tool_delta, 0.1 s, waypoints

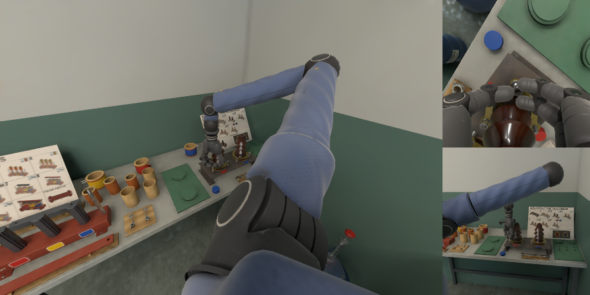R -51 550 671, -1 100 0, -91 0 40, 3, tips 0 -15 158, 15 11 160, -15 10 160. Base. Head -68 32. Camera 641, 0 53 85, 100 0 0

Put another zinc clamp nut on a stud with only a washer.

R500499496500500485497t500502499i500498499m500498498 B500500500 E501500
